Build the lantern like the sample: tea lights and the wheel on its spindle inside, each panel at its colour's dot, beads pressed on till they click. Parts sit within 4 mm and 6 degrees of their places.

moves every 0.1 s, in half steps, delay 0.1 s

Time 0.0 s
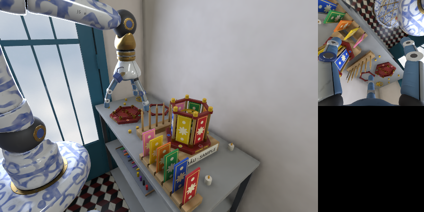C527 R474561378499600501420499559142t500418647i571541647m429541647e409487330

hold
R510500493t500506500i495497500m505497500
R522500483t500512500i490494500m510494500
R541502474t500511500i490494500m510494500
R559506466500502500500t500509499i491495499m509495499
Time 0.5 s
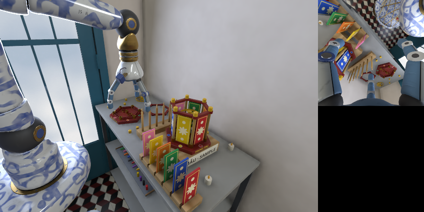C527 R477561376499600501420499559129t500427647i563536647m437536647e409487332

R570510460t500506500i491495500m509495500
R576512461500502500500t500505500i490495500m510495500
R577516462t500506500i490494500m510494500
R579520466499502498500t500507500i490494500m510494500
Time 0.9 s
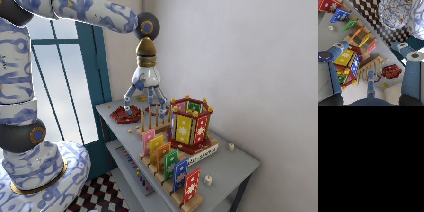C527 R493563367499600501421498561106t500436647i551530647m449530647e412488355

R579522466t500508500i490494500m510494500
R577524470499502498500t500508500i490494500m510494500
R577526472t500508500i490494500m510494500
R578530474502502499500t500508500i490494500m510494500
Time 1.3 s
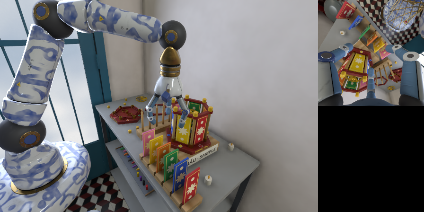C527 R511569360499600500421499562081t500446647i539523647m461523647e429496368

R576534478t500508500i489494500m511494500
R576538481500502497500t500511500i489494500m511494500e575550506
R574540485t500512500i495497500m505497500
R573546488500502497500t500512500i496498500m504498500
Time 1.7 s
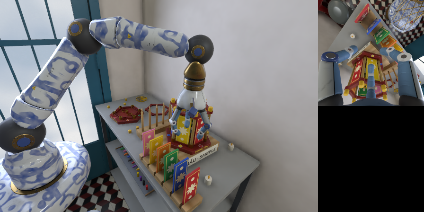C527 R528577355499600501422499563054t500458647i527516647m473516647e447507371

R569552488500504497500t500512500
R562558493t500511497i484491494m516491494
R555564496500502497500t500502500i499499500m501499500
R548570497t500506499i495497498m505497498
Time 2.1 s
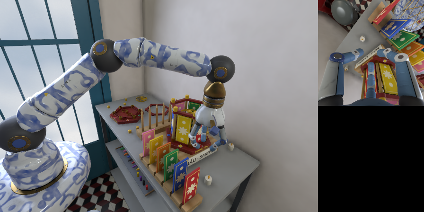C527 R543589352499600500423499564030t500473645i518511645m482511645e462519368

R539574498t500500501i507504502m493504502e538552497
R528580501502502499500
R518578501
R510572500
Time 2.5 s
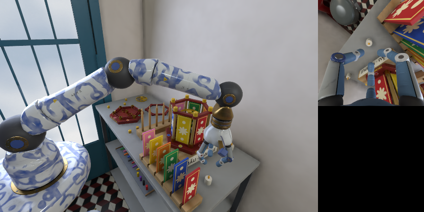C527 R550604351499600501424499565036t500473646i522513646m478513646e471531366

R503556500
R498540501
R497522500
hold
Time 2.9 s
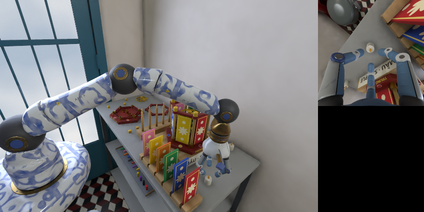C527 R551618351500600501424499565040t500473646i524514646m476514646e474536366

hold
hold
R500500500
R500506500
R500524497
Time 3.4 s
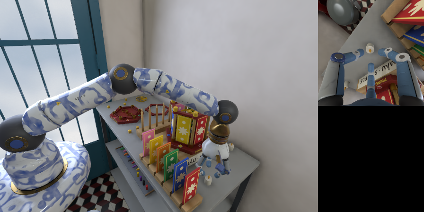C527 R551619351500600501424499565040t500473646i524514646m476514646e474536367

R504542495e508522504
R502548496e509528508
R502542499t500503500i498499500m502499500e505520504
R500524500t500508500i493496500m507496500
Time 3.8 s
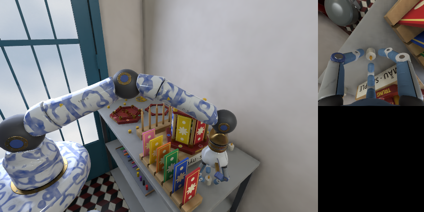C527 R551628350500600501424499565040t500473646i524514646m476514646e475541367

R500508500t500504500i497498500m503498500
Rt500504499i494496498m506496498
Rt500502500i498499500m502499500
Rt500504501i497498501m503498501
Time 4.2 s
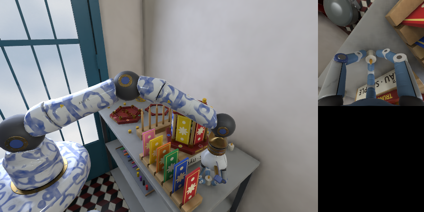C527 R551630350500600501424499565027t500479646i518511646m481511646e476542367

Ri498499501m502499501
R500494500t500503500i496498500m504498500
R500472500t500504498i494497497m506497497
R500446500t500509495i488493493m512493493
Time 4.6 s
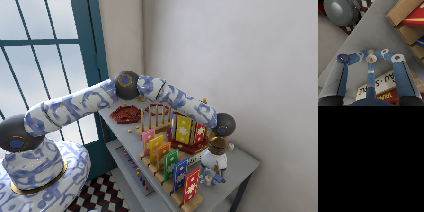C527 R551629350500600501424499565023t500481647i517510647m483510647e476542367

R496420501499502498500t500513493i484491490m516491490
R488402501t500512494i486491492m515492492
R471398502e466444508
R455404506e455438516
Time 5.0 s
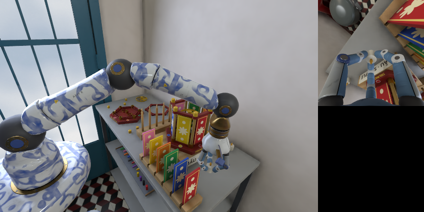C527 R549610350501600501425500566020t500483646i516509646m484509646e472533367

R438414514501502502500e441430522
R424428519500504503500
R415442526
R411452534500502503500
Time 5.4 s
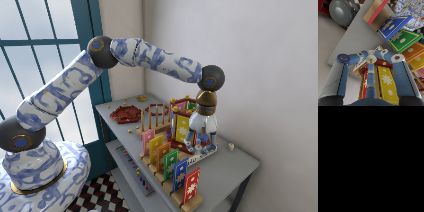C527 R537594353501600501426500567020t500483646i516509646m484509646e459517371

R407464540500504503500e413442520
R405476546500504503500e409450518
R408486554498504501500e410456510
R410492557498504501500e414462502
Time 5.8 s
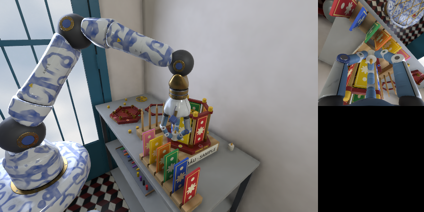C527 R514585363501600501428500569020t500483646i516509646m484509646e439503375

R412498563500504503500e419468496
R414504569500504503500e427474492
R418510574e434480495
R424514575500502503500e443486498
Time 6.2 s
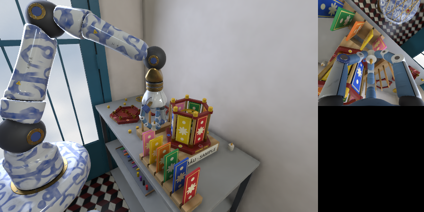C527 R498585375501600501430500571020t500483646i516509646m484509646e420496374

R428518577500504503500e451492502
R431522582501504502500e456498508
R435524584501504502500e463506518
R440526587e468510527
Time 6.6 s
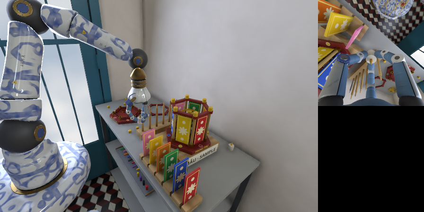C527 R479589395500600501432500573020t500483646i516509646m484509646e408494375

R446530588500502500500e472516533
R449532588500504500500e474522539
R453532590501504502500e479526546
R458532594e482532549
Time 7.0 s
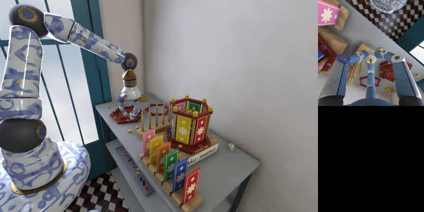C527 R467596415500600500434500575020t500483646i516509646m484509646e401498382

R462536593503502500500e484536552
R466538595503504500500e488542554
R472540596e494546555
R476540595501502502500e497552552
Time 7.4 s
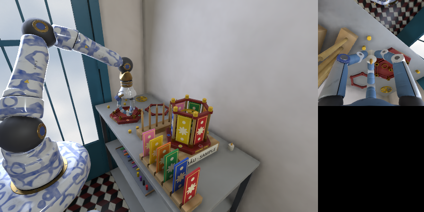C527 R460603433500600500435500576020t500483646i516509646m484509646e397506394

R478542597501504502500e500556553
R482542596503504500500e504558552
R487542592
R492540583502502499500
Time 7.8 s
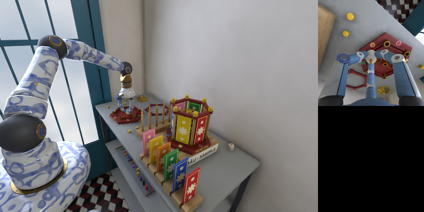C527 R454613454499600499437500578020t500483646i516509646m484509646e397519407

R497532562
R500520540503502500500
R502508519
hold
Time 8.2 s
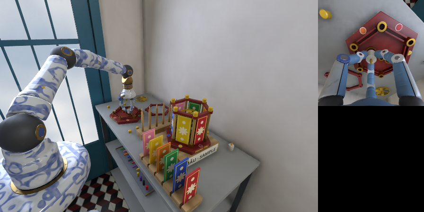C527 R453620468499600499439500579020t500483646i516509646m484509646e400529414

hold
hold
hold
R502498499
R503498500
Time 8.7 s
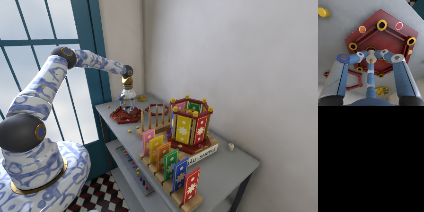C527 R453620469499600500439499579020t500483646i516509646m484509646e400530414

hold
hold
hold
R499508498
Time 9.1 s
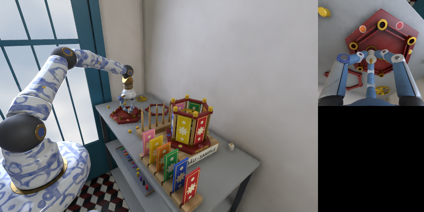C527 R453620469499600500439499579020t500483646i516509646m484509646e401530414

R499516498
R499520498
R502518499
R502510499
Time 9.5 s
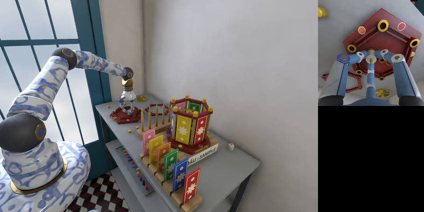C527 R453623469499600500439499579020t500483646i516509646m484509646e401531414

hold
hold
Ri488491493
Rt500509496i490493495m511494494
R500500500t500503499i497498499m504498499
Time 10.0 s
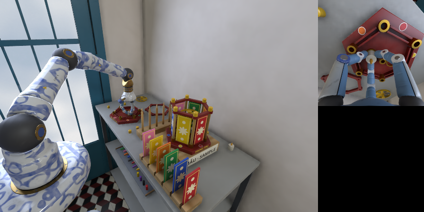C527 R453624469499600500439499579020t500483646i516509646m484509646e401531415

R500502500t500499500i500501500m499500500
Rt500499500i501501500m499501500
Rt500498500m499501500
Rt500498500i502501500m498501500
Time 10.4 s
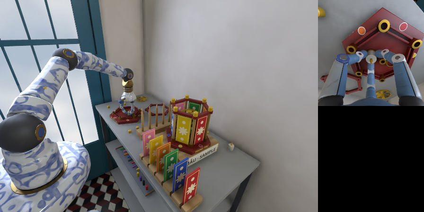C527 R453625469499600500439499579024t500481646i517510646m482510646e401531415

Rt500495500i504502500m496502500
Rt500495500i504502500m496502500
Rt500496500
Ri502501500
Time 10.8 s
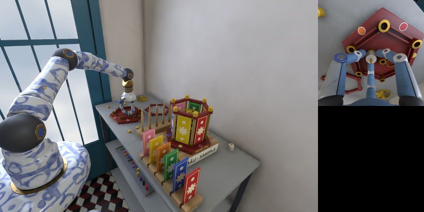C527 R453625469499600500439499579030t500477646i520511646m480511646e401531415

R500496500m499501500
R499480498
R499458498e491486492
R500432500
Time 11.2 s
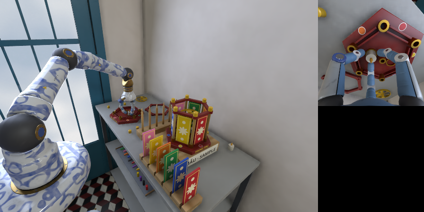C527 R453623469499600500439499579035t500474646i522513646m478513646e401530414

R500414500
R500406500
R500406500
R503406500e505476484
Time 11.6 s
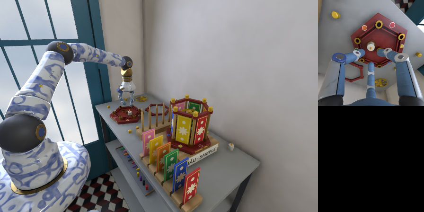C527 R453605469499600501439499579036t500474646i522513646m477513646e400524410

R502406499e505480486
R500404500e511480484
R500406500e516484485
R502412499e519488488
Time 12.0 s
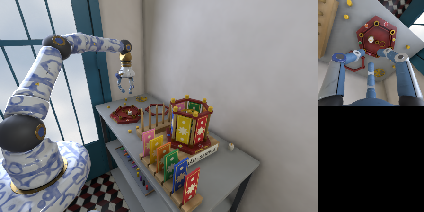C527 R453584469499600501438499579036t500474646i522513646m477513646e402518406

R502420499e521492492
R500438500
R500462500
R500484500
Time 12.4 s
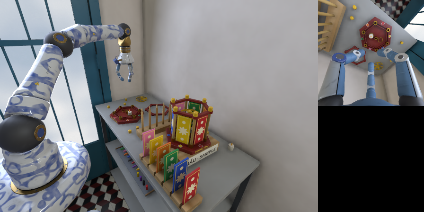C527 R453568469499600501438499579036t500474646i522513646m477513646e406516404

R500496500
hold
hold
hold
hold
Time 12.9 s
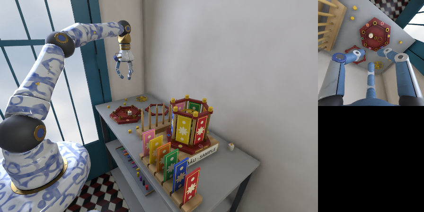C527 R453564469499600500438499579036t500474646i522513646m477513646e407516404

B502497496
B509488484
R504500499 B518476468
B525466454
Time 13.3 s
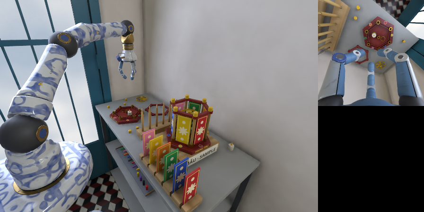C527 R458564468499600500440499580036t500474646i522513646m477513646e411516404

B530458445
B532455441
B530457443
B527462449
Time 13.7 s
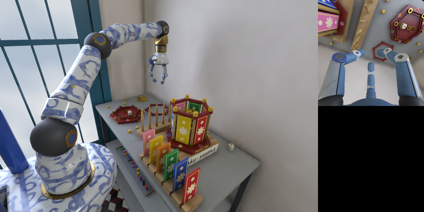C527 R508565452499600501455499590036t500474646i522513646m477513646e444516399

B521472462
B512484477
hold
hold
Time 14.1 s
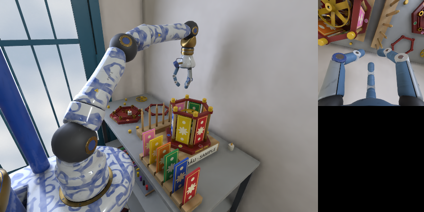C527 R533565439498600501465499594036t500474646i522513646m477513646e469516392

hold
hold
hold
hold
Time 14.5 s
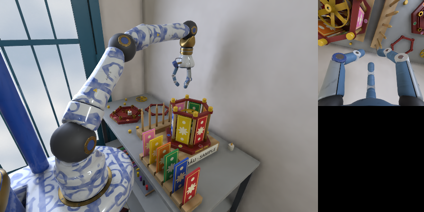C527 R532565440499600501464499593036t500474646i522513646m477513646e468516392

R520496490500508500500t500498500i502501500m498501500
R543494478502518499500
R568496464502526499500t500498500
R581498452502532499500
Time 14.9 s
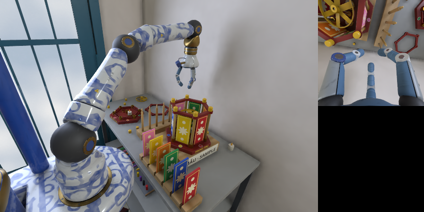C527 R538564437499600502473498596039t500473646i524514646m476514646e472517391

R586506445500534497500
R584510442500536497500
R583516440503536498500
R582520439503534498500
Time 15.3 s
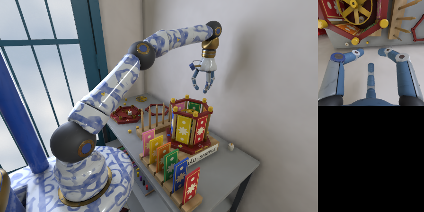C527 R555565426501600502496498600040t500472646i524514646m476514646e486522387

R578526437503534498500
R575532436502536496500e549528478
R570538437500536497500e546532478
R566546441502536499500e542530476
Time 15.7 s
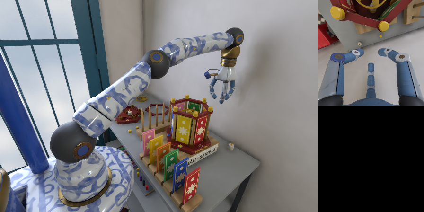C527 R573571412503600503523496597040t500472646i524514646m476514646e498527381

R561556442503536498500e534526479
R555564446503536498500e528526484
R546574455503536498500e520528493
R538586464503534498500e514528502
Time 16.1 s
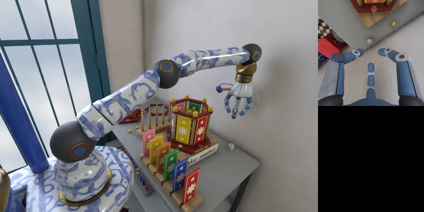C527 R588585398505600504552494585040t500472646i524514646m476514646e506534376

R527592480503532498500e507530512
R518596497503530498500e503532520
R507594512503524498500e499532526
R501588522503520498500e496532525
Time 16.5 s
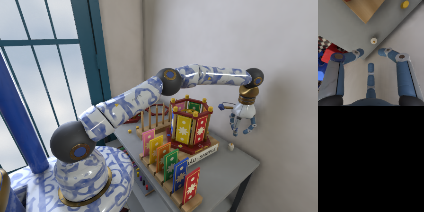C527 R593606395506600505571492570040t500472646i524514646m476514646e509541377

R497564520502514499500e497528520
R498540517500508500500
R499520508500504500500
hold
